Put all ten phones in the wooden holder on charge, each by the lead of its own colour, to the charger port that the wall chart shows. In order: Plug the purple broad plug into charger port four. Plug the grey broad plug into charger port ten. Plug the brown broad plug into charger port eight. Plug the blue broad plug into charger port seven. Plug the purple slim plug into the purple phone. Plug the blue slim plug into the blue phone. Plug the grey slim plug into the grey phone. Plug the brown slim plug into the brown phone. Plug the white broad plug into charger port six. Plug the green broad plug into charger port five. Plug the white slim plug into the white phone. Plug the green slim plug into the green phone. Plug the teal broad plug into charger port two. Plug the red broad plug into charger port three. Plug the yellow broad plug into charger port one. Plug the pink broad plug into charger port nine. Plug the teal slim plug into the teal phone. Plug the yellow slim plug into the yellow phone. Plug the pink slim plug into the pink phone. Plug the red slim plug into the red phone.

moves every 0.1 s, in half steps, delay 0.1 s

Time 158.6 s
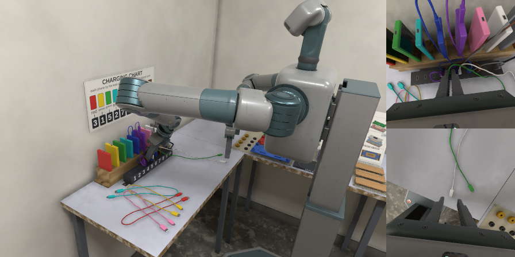C524 R557668551500600500523500597042e595588626 L457663529458588525550499587007e461558445

L504508493498500499500
L502508492496500495500
L501508494493500491500
L498510496488500481500
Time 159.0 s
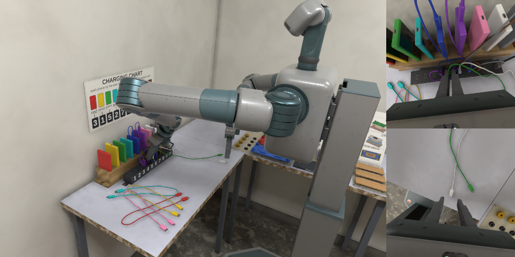C524 R557668551500600500523500597042e595588626 L457664529460588524550499587007e461558445

L496510500483500474500e505482522
Re493492500 L493512500483500474500e506484525
L495514501487500478500e505492522
L496514500492500486500
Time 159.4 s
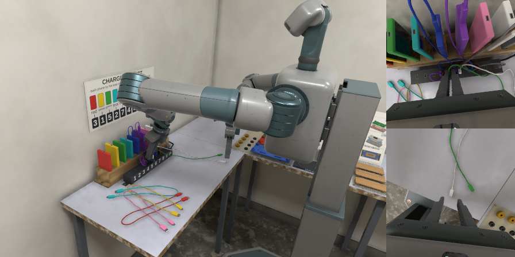C524 R557668551500600500522500597042e594587626 L456664529471594517550500587007e462554447

hold
hold
hold
hold
